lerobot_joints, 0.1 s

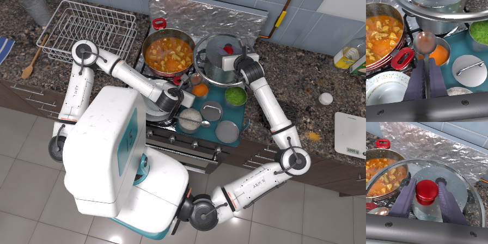R joints 106 40 -91 89 -95 47 22, 673 -97 307, 68 46 -57, 55 -83 -1, 43. L joints 112 15 -102 116 -117 81 101, 500 -5 194, 69 -5 -72, -7 -100 0, 10. Torso joints 406. Base. Camera 8 -163 1093, 35 12 -93, 41 -91 4
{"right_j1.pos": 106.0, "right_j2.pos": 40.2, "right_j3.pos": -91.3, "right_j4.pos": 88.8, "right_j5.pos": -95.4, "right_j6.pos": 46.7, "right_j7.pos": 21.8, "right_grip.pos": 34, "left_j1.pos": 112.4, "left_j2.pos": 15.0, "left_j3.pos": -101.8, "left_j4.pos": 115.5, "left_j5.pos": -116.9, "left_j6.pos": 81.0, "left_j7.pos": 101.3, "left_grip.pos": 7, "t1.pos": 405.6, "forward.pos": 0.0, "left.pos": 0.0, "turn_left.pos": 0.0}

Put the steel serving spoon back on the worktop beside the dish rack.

{"right_j1.pos": 105.8, "right_j2.pos": 36.4, "right_j3.pos": -90.7, "right_j4.pos": 87.7, "right_j5.pos": -96.0, "right_j6.pos": 46.7, "right_j7.pos": 23.0, "right_grip.pos": 26, "left_j1.pos": 113.4, "left_j2.pos": 28.4, "left_j3.pos": -103.1, "left_j4.pos": 124.9, "left_j5.pos": -120.9, "left_j6.pos": 76.1, "left_j7.pos": 94.0, "left_grip.pos": 0, "t1.pos": 405.8, "forward.pos": 0.0, "left.pos": 0.0, "turn_left.pos": 0.0}
